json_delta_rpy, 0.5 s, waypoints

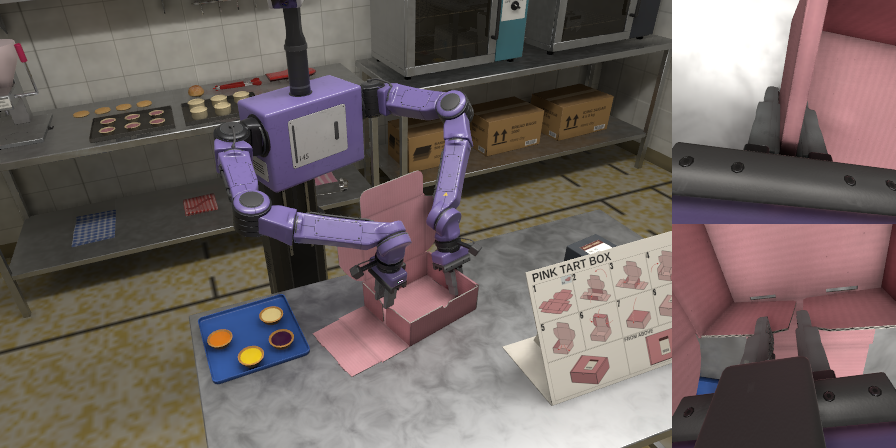R 535 -107 927, -16 1 -99, 99 -4 -16, 25. L 578 119 866, 31 -2 -95, -6 -100 0, 13. Base. Camera 1355 -784 1838, -70 47 -54, 59 81 -7

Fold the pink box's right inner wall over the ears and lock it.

{"right": {"position": {"x": -2.0, "y": 0.4, "z": -13.2}, "rotation": {"roll": 0.0, "pitch": 0.4, "yaw": 0.0}, "grip": 0.29}, "left": {"position": {"x": 2.3, "y": 3.9, "z": -18.5}, "rotation": {"roll": 0.0, "pitch": -1.1, "yaw": -0.9}, "grip": 0.11}}
